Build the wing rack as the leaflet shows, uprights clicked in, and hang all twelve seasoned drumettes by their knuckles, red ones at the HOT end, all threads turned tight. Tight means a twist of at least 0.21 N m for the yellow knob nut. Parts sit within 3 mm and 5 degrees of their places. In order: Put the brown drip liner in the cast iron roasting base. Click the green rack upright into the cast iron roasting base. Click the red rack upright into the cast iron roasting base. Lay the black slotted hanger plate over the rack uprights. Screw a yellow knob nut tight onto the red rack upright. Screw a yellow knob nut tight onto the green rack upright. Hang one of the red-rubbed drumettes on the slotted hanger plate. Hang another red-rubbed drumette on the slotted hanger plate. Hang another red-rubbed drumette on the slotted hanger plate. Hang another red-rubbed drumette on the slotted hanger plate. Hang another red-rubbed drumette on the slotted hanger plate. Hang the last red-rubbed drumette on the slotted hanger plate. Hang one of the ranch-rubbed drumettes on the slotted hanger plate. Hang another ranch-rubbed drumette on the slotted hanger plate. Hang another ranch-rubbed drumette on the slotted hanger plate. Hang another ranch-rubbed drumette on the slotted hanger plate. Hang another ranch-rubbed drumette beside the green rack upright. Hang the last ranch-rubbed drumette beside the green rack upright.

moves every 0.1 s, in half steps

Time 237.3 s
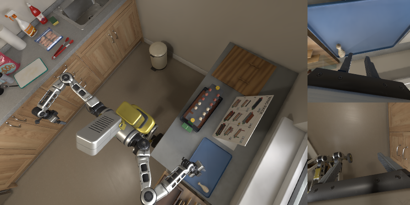C571 R284778313500600500422500562110e321726375 L559794214555579472572473564037e473725191

L489550387444484510500
L491540406453488510500
L494528437468492507500
L497516467483496504500
L501506488491500502500
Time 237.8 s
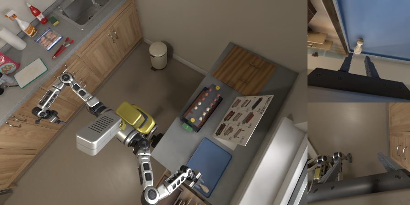C571 R284778313500600500422500562110e321726375 L557803195553571453566499575037e476722193

hold
L500500500
hold
L498506500502500500500
L496518499502498500500
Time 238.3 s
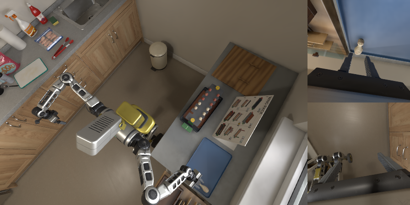C571 R284778313500600500422500562110e321726375 L557803195553570453567500575037e476722193

L496536499502496500500
L498556502
L500556502
L500542500
L498524500
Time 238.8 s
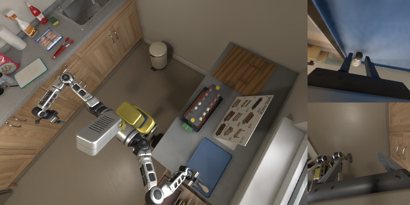C571 R284778313500600500422500562110e321726375 L557816195554571454565499576037e481728192

hold
hold
hold
L500500500500500500463
hold
hold
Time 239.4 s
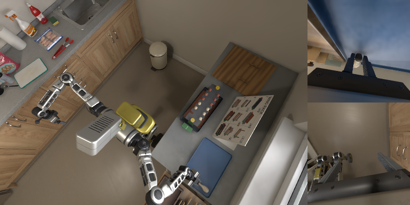C571 R284778313500600500422500562110e321726375 L557816195554571454565499576024e481729192

hold
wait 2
L500482500
L500462500
L498448508502502498500
L495446523507504497500
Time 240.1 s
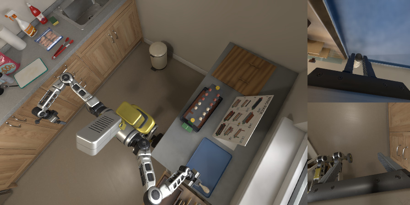C571 R284778313500600500422500562110e321726375 L556809196554571455566498575024e478725192

L487452559520512494500
L479458594533518491500
L474466615539522490500
L472474625541524491500
L473476627542526495500
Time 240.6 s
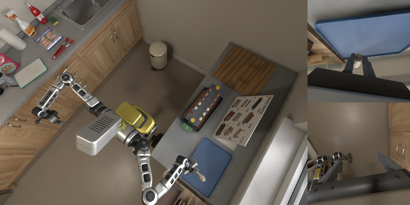C571 R284778313500600500422500562110e321726375 L550799221552579467576474559024e475726191

L473476627543528500500
L473476629545528502500
L473474629546526504500
L469474626546526506500
L467474626543528508500
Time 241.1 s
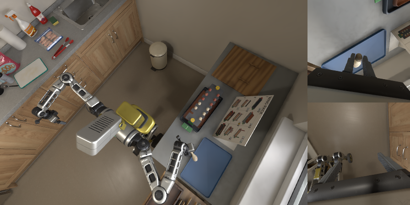C571 R284778313500600500422500562110e321726375 L542791255544589490588459523024e491736194

L465474627543526508500
L464474625543526510500
L460476624543526510500
L460478624543528508500
L460480624543530508500
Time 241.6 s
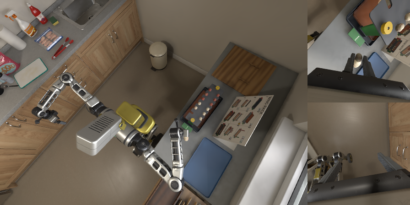C571 R284778313500600500422500562110e321726375 L532785289537591516592465484024e514749209

L464482623546530506500
L483486619552532504500
L509486613557532501500
L545488600560530499500
L569490585560528499500
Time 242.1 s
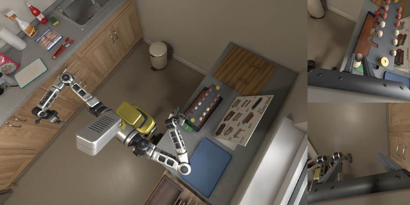C571 R284778313500600500422500562110e321726375 L531781320543577547583486446024e526760228

L565492558548520498500
L548496531530512496500
L526498510513506497500
L510500500
hold
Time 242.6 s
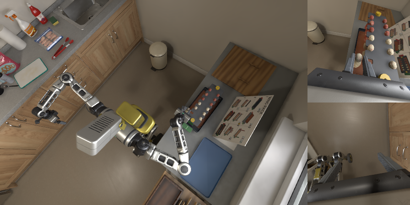C571 R284778313500600500422500562110e321726375 L541779329549564559576501435024e525761227

hold
L510500494
L520502486
L530502478500498500500
L530500474
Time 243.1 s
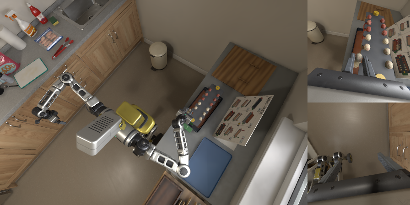C571 R284778313500600500422500562110e321726375 L545780326549564559577500436024e523759223

L525502479
L518504486
hold
hold
L500500500
hold
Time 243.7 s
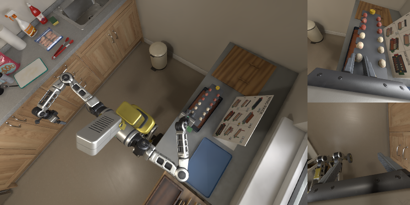C571 R284778313500600500422500562110e321726375 L549780323549564559577500436024e521756219

L500500500500500500510
hold
hold
hold
L500498500
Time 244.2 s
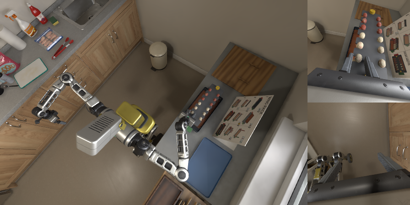C571 R284778313500600500422500562110e321726375 L549780323549564559577500436034e521756219

L500484500
L498464498
L492440490
L484422482
L472416469
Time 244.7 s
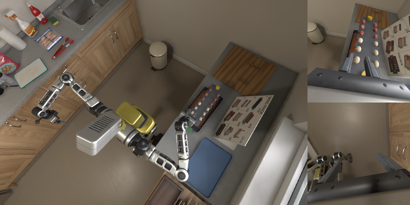C571 R284778313500600500422500562110e321726375 L547768321549564560577500436034e521755219

L466422460
L471440465
L481462477
L492484490
hold
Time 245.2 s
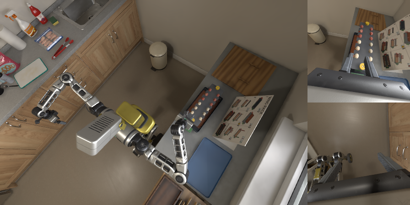C571 R284778313500600500422500562110e321726375 L541754313549564559577500436034e520753217

hold
hold
L500500500
hold
hold
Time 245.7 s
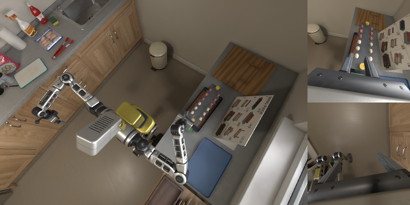C571 R284778313500600500422500562110e321726375 L541754313549564559577500436034e520753217

hold
hold
hold
hold
hold
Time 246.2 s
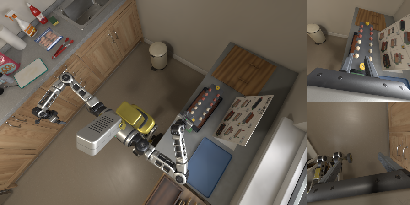C571 R284778313500600500422500562110e321726375 L541754313549564559577500436034e520753217

done
